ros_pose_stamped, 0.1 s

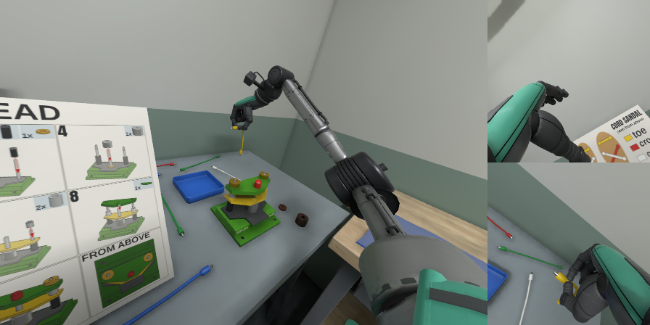R 666 -436 183, 5 4 -100, 100 6 5, 0, tips 18 38 106, 19 52 108, 7 45 63, -10 43 56, -22 41 51. L 474 236 453, 76 1 -66, -66 0 -76, 96, tips 15 12 123, 21 -106 124, 4 -106 125, -13 -107 122, -28 -104 102. Base. Head -40 12. Camera 211 -60 330, 65 -63 -42, -62 -76 19
right_pose: {position: {x: 0.6664, y: -0.4365, z: 0.1835}, orientation: {x: 0.685, y: 0.727, z: 0.034, w: 0.003}}
right_gripper: {position: 0.0000}
right_thumb: {thumb_x: 0.0178, thumb_y: 0.0377, thumb_z: 0.1064}
right_index: {index_x: 0.0191, index_y: 0.0517, index_z: 0.1082}
right_middle: {middle_x: 0.0067, middle_y: 0.0450, middle_z: 0.0626}
right_ring: {ring_x: -0.0099, ring_y: 0.0432, ring_z: 0.0559}
right_little: {little_x: -0.0217, little_y: 0.0415, little_z: 0.0509}
left_pose: {position: {x: 0.4745, y: 0.2357, z: 0.4534}, orientation: {x: -0.646, y: 0.641, z: -0.292, w: 0.295}}
left_gripper: {position: 0.0960}
left_thumb: {thumb_x: 0.0151, thumb_y: 0.0120, thumb_z: 0.1231}
left_index: {index_x: 0.0211, index_y: -0.1057, index_z: 0.1242}
left_middle: {middle_x: 0.0040, middle_y: -0.1062, middle_z: 0.1253}
left_ring: {ring_x: -0.0125, ring_y: -0.1069, ring_z: 0.1215}
left_little: {little_x: -0.0281, little_y: -0.1044, little_z: 0.1022}
base: {forward: 0.0000, left: 0.0000, turn_left: 0.000}
head: {pan: -0.703, tilt: 0.203}

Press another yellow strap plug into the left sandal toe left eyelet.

right_pose: {position: {x: 0.6661, y: -0.4244, z: 0.2343}, orientation: {x: 0.676, y: 0.735, z: 0.018, w: 0.048}}
right_gripper: {position: 0.0004}
right_thumb: {thumb_x: 0.0198, thumb_y: 0.0566, thumb_z: 0.0944}
right_index: {index_x: 0.0231, index_y: 0.0347, index_z: 0.0957}
right_middle: {middle_x: 0.0067, middle_y: 0.0444, middle_z: 0.0633}
right_ring: {ring_x: -0.0101, ring_y: 0.0435, ring_z: 0.0558}
right_little: {little_x: -0.0213, little_y: 0.0414, little_z: 0.0509}
left_pose: {position: {x: 0.4745, y: 0.2358, z: 0.4535}, orientation: {x: -0.645, y: 0.641, z: -0.293, w: 0.294}}
head: {pan: -0.701, tilt: 0.203}
